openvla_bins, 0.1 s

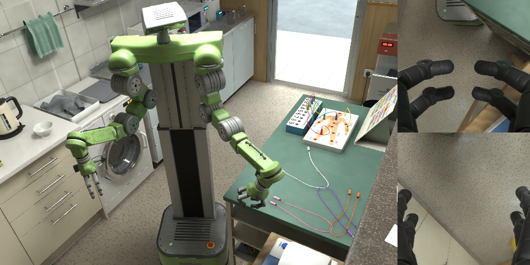R -485 239 1647, 12 80 59, 39 50 -77, 126, tips 18 -74 147, 18 74 147, -18 74 147, -18 -74 147. L 216 310 1580, -29 61 74, 95 26 16, 22, tips 19 19 130, 18 -19 130, -18 -19 130, -18 18 130. Base. Camera 2111, -9 -81 -57

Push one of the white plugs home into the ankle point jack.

128 128 128 128 128 128 255 128 128 128 128 128 128 128 128 128 128 128 128 133 125 134 133 119 117 44 128 128 128 128 128 128 128 128 128 128 128 128 128 128 128
